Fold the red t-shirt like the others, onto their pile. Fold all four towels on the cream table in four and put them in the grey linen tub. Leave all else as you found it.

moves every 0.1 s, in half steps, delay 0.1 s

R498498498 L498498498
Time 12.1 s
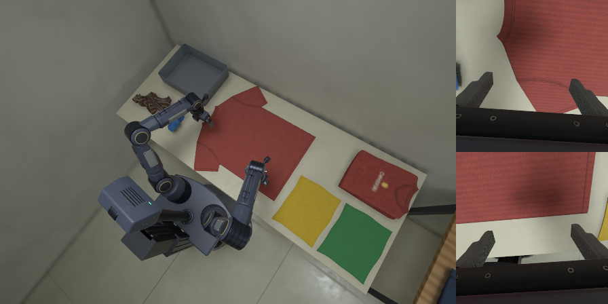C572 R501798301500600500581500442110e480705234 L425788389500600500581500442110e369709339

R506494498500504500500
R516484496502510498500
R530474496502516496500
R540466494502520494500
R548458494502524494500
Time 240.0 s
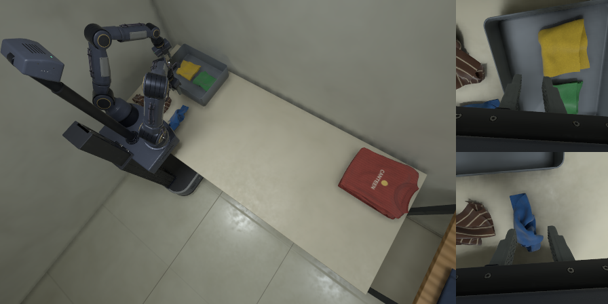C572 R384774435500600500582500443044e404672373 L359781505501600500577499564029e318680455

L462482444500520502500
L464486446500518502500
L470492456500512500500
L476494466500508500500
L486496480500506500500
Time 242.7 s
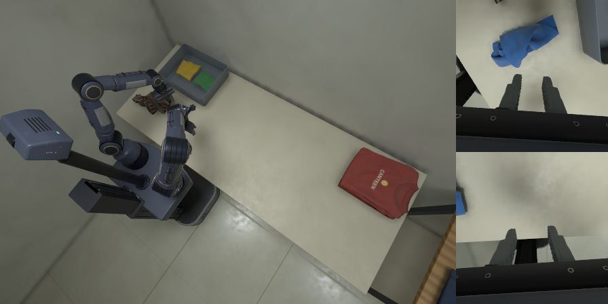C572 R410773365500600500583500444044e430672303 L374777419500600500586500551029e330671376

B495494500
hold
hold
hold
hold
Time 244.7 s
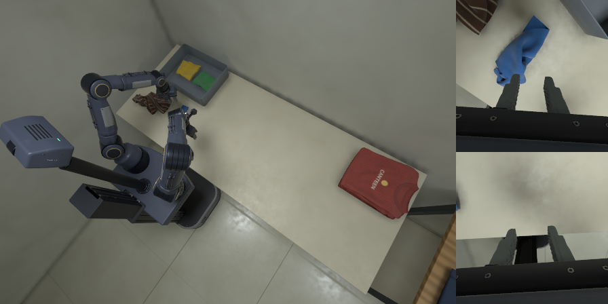C572 R412774360500600500583500444044e432672298 L374787427500600500600500503034e333677382

L496522522500534498500
L496522522500536498500
L496522520500536500500
L498520518502534500500
L498522516502536500500
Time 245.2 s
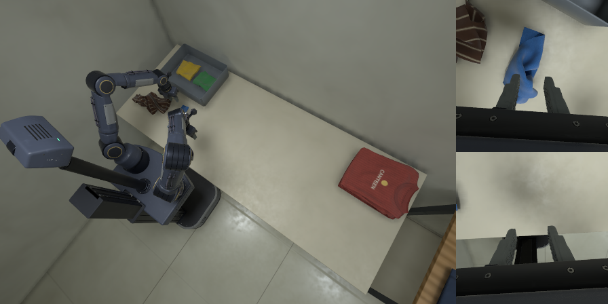C572 R412774360500600500583500444044e432672298 L373793433500600499596500470034e333682389

L496522516500536500500
L498522516500534500500
L498522514500534500500
L498522514502536500500
L498524512500536500500
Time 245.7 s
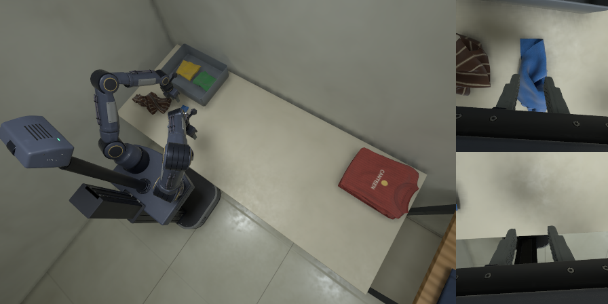C572 R412774360500600500583500444044e432672298 L373799437500600500581500441034e333687395

L498524512500536500500
L500524510500536498500
L498524510500536498500
L498524510500534500500
L498524510502534500500
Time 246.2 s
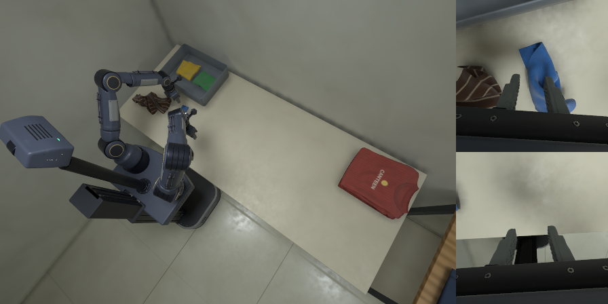C572 R412774360500600500583500444044e432672298 L373806441500600499557499418034e332693401

L500522508502534500500
L500522506500532500500
L500520504500530500500
L500516504500526500500
L500514502500522500500
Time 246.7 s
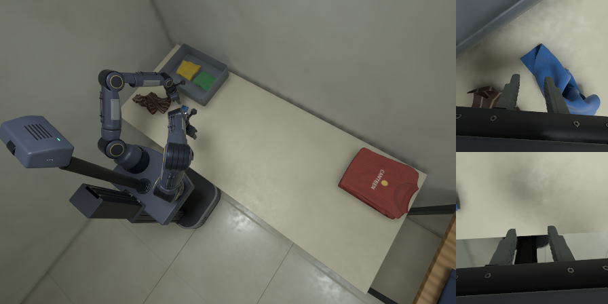C572 R412774360500600500583500444044e432672298 L373812443500600500530500405034e332698405

L500512502500518500500
L500508500502512500500
L500504500502508500500
hold
L498498498
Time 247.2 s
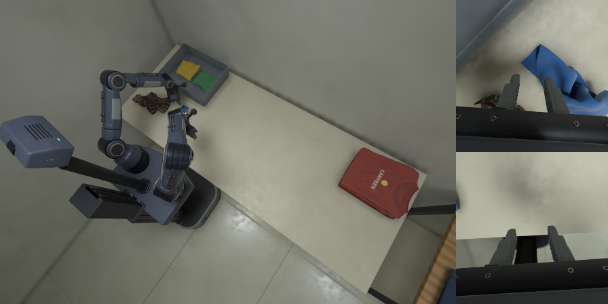C572 R412774360500600500583500444044e432672298 L373815444500600500518500402034e332701407

hold
L498500500500498500504
L496514506500496500500
L494528514500494500500
L492540518500494498500
L492548516500492498500
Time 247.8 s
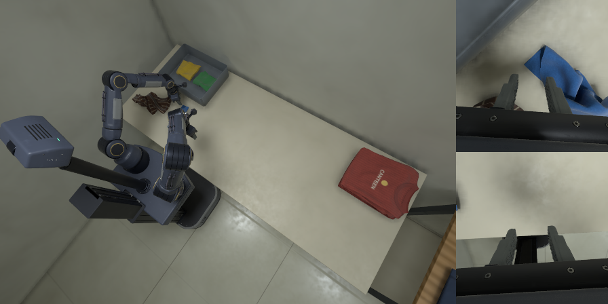C572 R412774360500600500583500444044e432672298 L372819446500600500521500402038e332703408

L494550512500492500500
L496550506500494500500
L500544500
L500538496
L500522496
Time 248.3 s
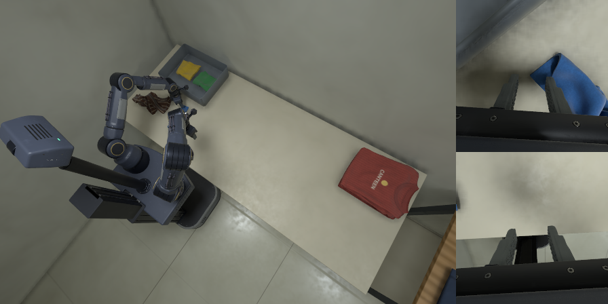C572 R412774360500600500583500444044e432672298 L371832448500600499525499403038e335713413

hold
hold
hold
hold
L500500498
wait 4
L502500492
L504500486
L504500484
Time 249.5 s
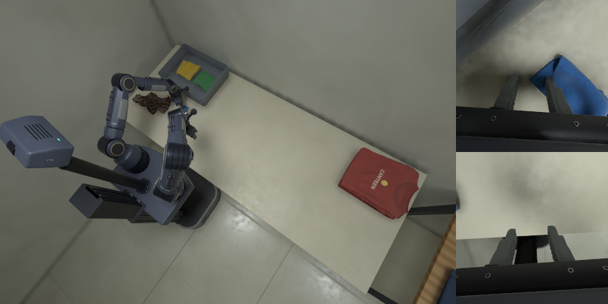C572 R412774360500600500583500444044e432672298 L372834448500600500525500403038e335715413

L504500484
hold
hold
hold
hold
L498502498502500502500
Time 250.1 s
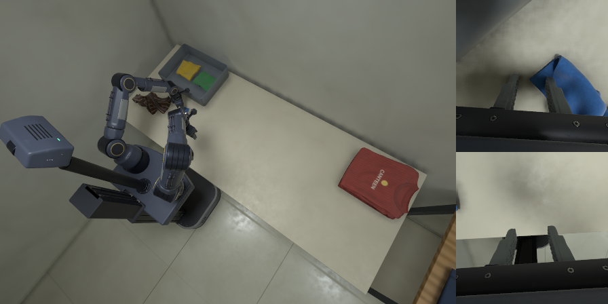C572 R412774360500600500583500444044e432672298 L372834445500600500525500403038e336714412

hold
L500504498
L498504498500500500500
hold
L498504498
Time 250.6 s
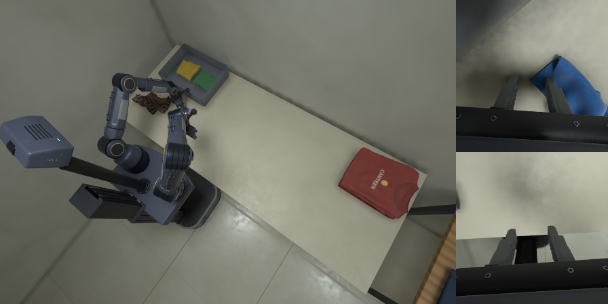C572 R412774360500600500583500444044e432672298 L372835445500600500525500403038e337714412

hold
hold
L498504498500500500493
hold
hold
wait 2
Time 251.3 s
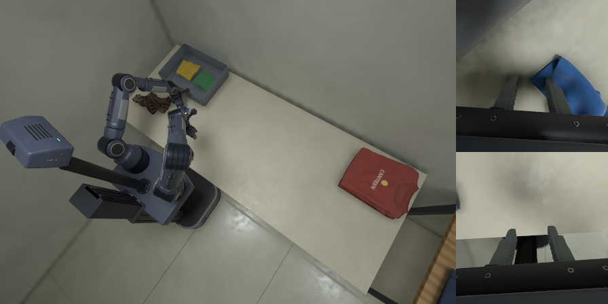C572 R412774360500600500583500444044e432672298 L372835445500600499525499403034e337714413

L498504500502500500493
hold
L498504500502500500493
hold
L498504500502500502493
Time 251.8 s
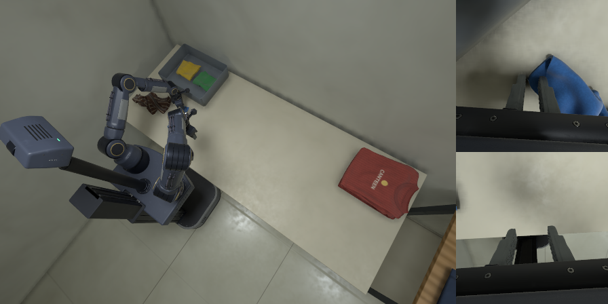C572 R412774360500600500583500444044e432672298 L373835445500600500525499403018e337714413

hold
L498504500502500500496
hold
L498504500500500500497
hold
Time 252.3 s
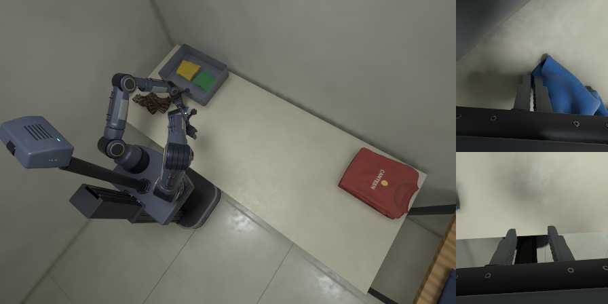C572 R412774360500600500583500444044e432672298 L373835445500600500525500403002e337714412

hold
hold
hold
L498506498502500500504
hold
L498504500
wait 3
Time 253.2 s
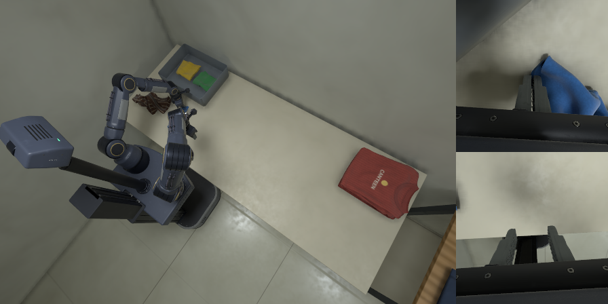C572 R412774360500600500583500444044e432672298 L373835445500600500525500403002e337714412

hold
hold
hold
hold
L498504498500500500490
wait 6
L498492498
L498482498
L498468496
L500454494
L502448492
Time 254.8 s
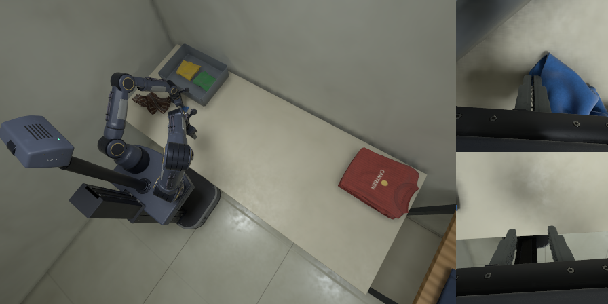C572 R412774360500600500583500444044e432672298 L372831445500600500525500403002e336711411

L502448492
L500450492500502502500
L502450492
L504450488500504500500
L504452486500504500500
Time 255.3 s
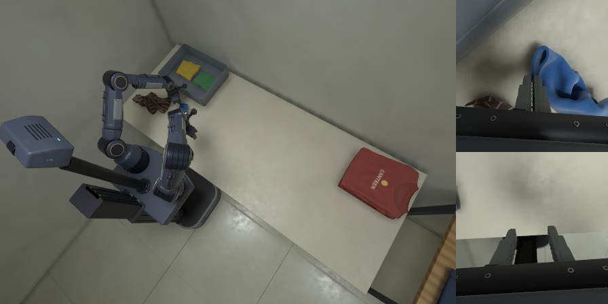C572 R412774360500600500583500444044e432672298 L373818443499600500524501403002e333702407

L504450484500504500500
L508450482500504500500
L508452480500506500500
L508456480500506500500
L506464482
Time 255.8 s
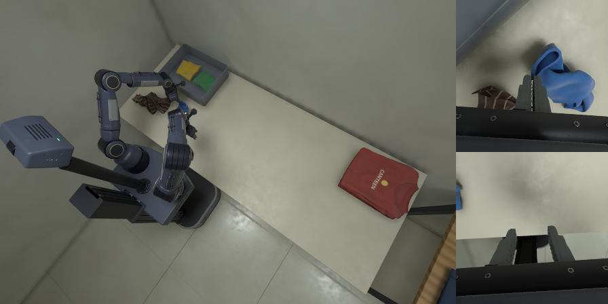C572 R412774360500600500583500444044e432672298 L374805439500600501520501402002e331693401

L506472488500502500500
L502486492
L500494496
hold
hold
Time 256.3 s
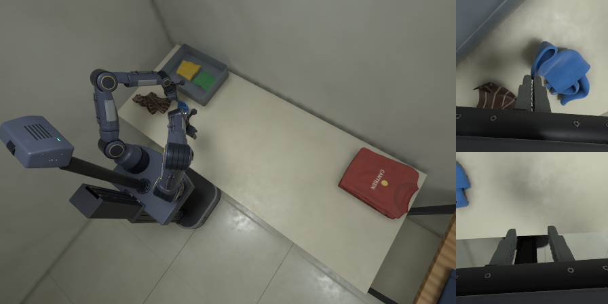C572 R412774360500600500583500444044e432672298 L376800436500600501519501402002e329690399

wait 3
L502486494500502500500
L502474490
L504460484500502500500
L506452478498504500500
L510442476
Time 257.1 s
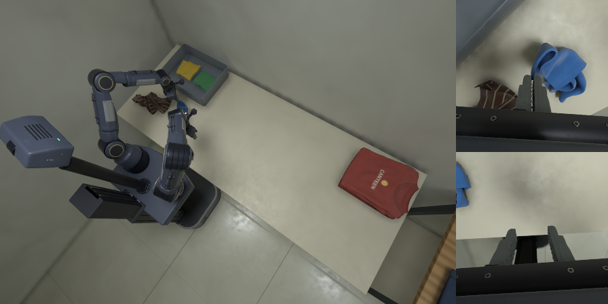C572 R412774360500600500583500444044e432672298 L376795435500600501518501402002e328687396

L512434472500504500500
L514430470500504500500
L516428468498506500500
L516432468
L518430466500504500500
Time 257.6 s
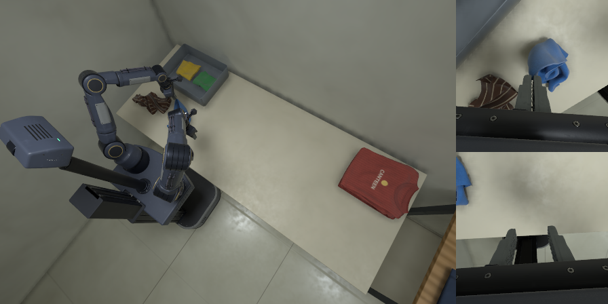C572 R412774360500600500583500444044e432672298 L380778428500600500514500401002e324679389

L520432466500504500500
L522434466500506500500
L522438468
L522436466498504500500
L524436466498506500500
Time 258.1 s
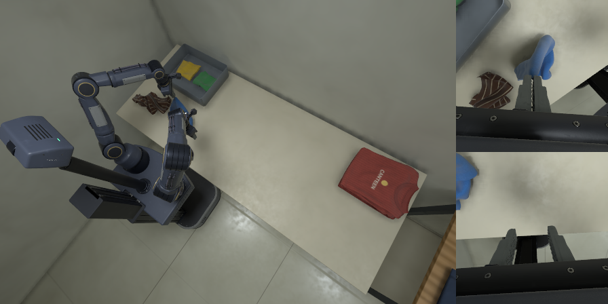C572 R412774360500600500583500444044e432672298 L385760419500600500510500401002e322674382

L526440466500506500500
L530440464500504500500
L530440462500504500500
L532440460500506500500
L534442460
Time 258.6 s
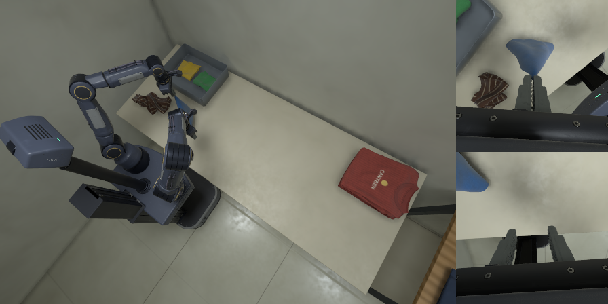C572 R412774360500600500583500444044e432672298 L392744410500600500506500400002e323672377

L536446462500504500500
L536446462500504500500
L532452464500506500500
L528460468
L522470476500502500500
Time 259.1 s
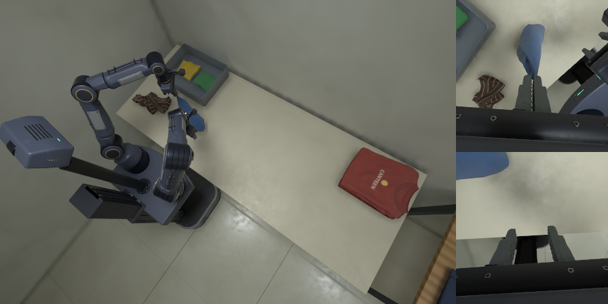C572 R412774360500600500583500444044e432672298 L402730400500600500502500400002e328671374

L516478482500502500500
L508488490
L500494496
L498498498
hold
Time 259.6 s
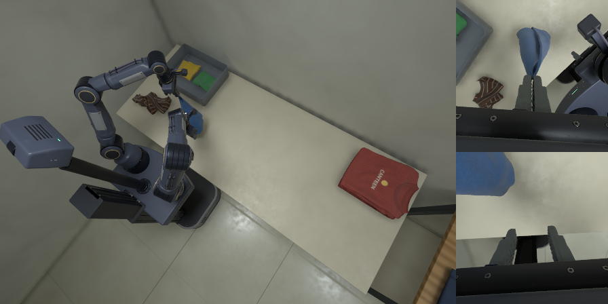C572 R412774360500600500583500444044e432672298 L406725396500600500501500400002e331672373

hold
hold
hold
hold
hold
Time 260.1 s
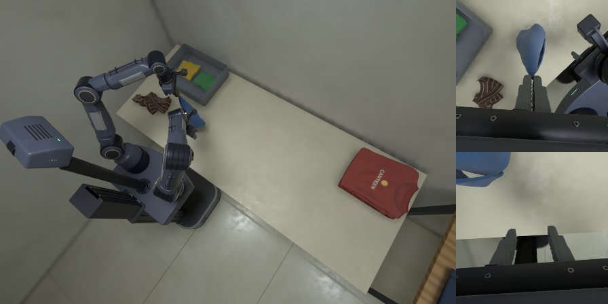C572 R412774360500600500583500444044e432672298 L406725396500600500501500400002e331672373

hold
hold
hold
hold
hold
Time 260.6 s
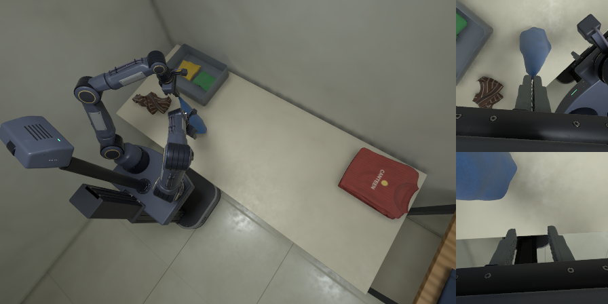C572 R412774360500600500583500444044e432672298 L406725396500600500501500400002e331672373

hold
hold
hold
hold
hold
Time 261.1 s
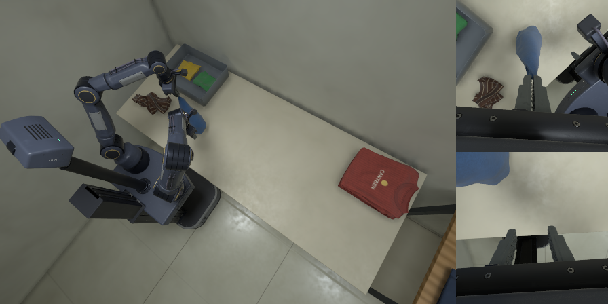C572 R412774360500600500583500444044e432672298 L406725396500600500501500400002e331672373

hold
hold
hold
hold
hold
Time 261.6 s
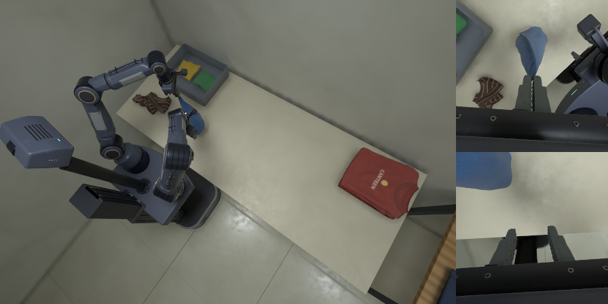C572 R412774360500600500583500444044e432672298 L406725396500600500501500400002e331672373

hold
hold
hold
hold
hold
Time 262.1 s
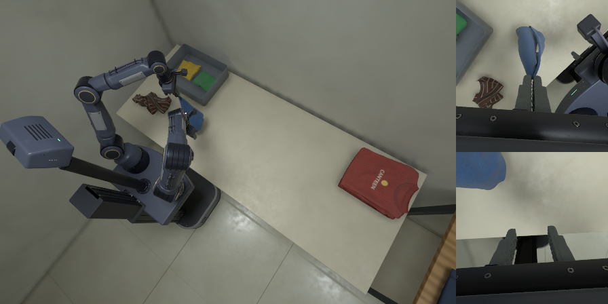C572 R412774360500600500583500444044e432672298 L406725396500600500501500400002e331672373

hold
hold
hold
hold
hold
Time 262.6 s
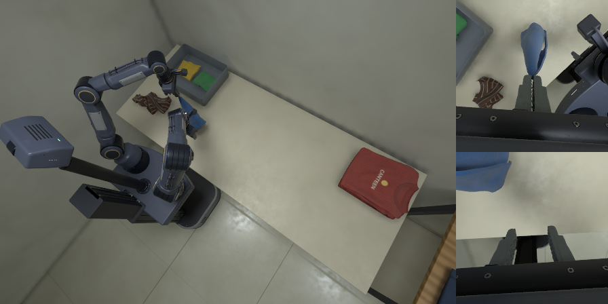C572 R412774360500600500583500444044e432672298 L406725396500600500501500400002e331672373

hold
hold
hold
hold
hold
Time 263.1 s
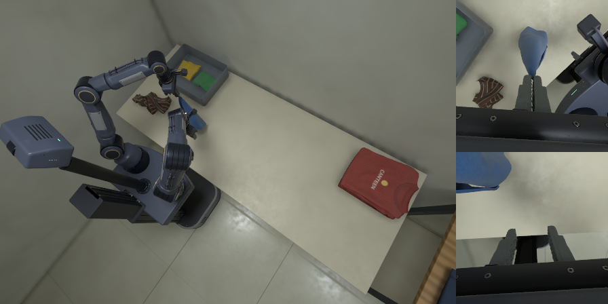C572 R412774360500600500583500444044e432672298 L406725396500600500501500400002e331672373

hold
hold
hold
hold
hold
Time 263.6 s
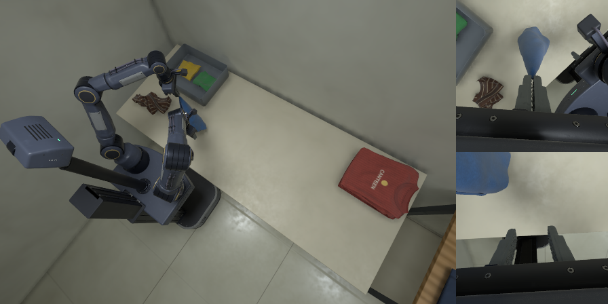C572 R412774360500600500583500444044e432672298 L406725396500600500501500400002e331672373

hold
hold
hold
hold
hold
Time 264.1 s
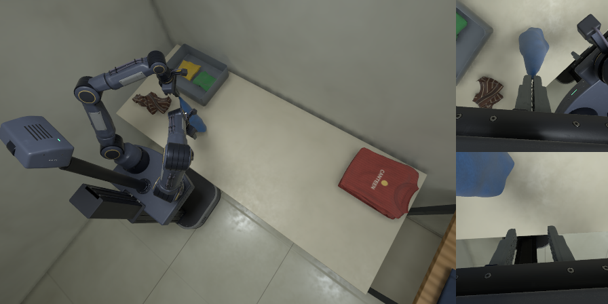C572 R412774360500600500583500444044e432672298 L406725396500600500501500400002e331672373

hold
hold
hold
hold
hold
